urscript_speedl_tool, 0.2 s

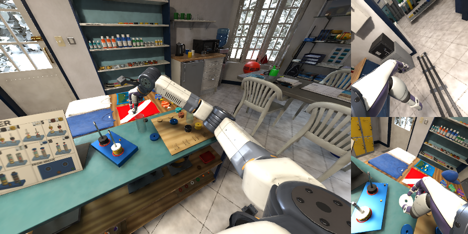R -223 332 514, -28 95 -13, -56 -5 83, 16, tips 15 24 124, 15 67 125, 6 45 65, -10 42 57, -21 42 52. L -668 252 -388, 0 100 0, 82 0 58, 96, tips 15 12 123, 21 -106 124, 4 -106 125, -13 -107 122, -28 -104 102. Base. Head -28 37. Camera 556, 0 60 80, 100 0 0

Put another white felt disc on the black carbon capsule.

speedl(in_tool([0.219, 0.071, 0.077, -0.05, 0.01, -0.02]), a=5) # right
rq_move(251) # right
set_thumb([0.000, 0.000, 0.000]) # right
set_index([0.000, 0.000, 0.000]) # right
set_middle([0.000, 0.000, 0.000]) # right
set_ring([0.000, 0.000, 0.000]) # right
set_little([0.000, 0.000, 0.000]) # right
speedl(in_tool([0.000, 0.000, 0.000, 0.00, 0.00, 0.00]), a=5) # left
rq_move(0) # left
set_thumb([0.000, 0.000, 0.000]) # left
set_index([0.000, 0.000, 0.000]) # left
set_middle([0.000, 0.000, 0.000]) # left
set_ring([0.000, 0.000, 0.000]) # left
set_little([0.000, 0.000, 0.000]) # left
set_base([0.000, 0.000, 0.00])
set_head([0.00, 0.00])
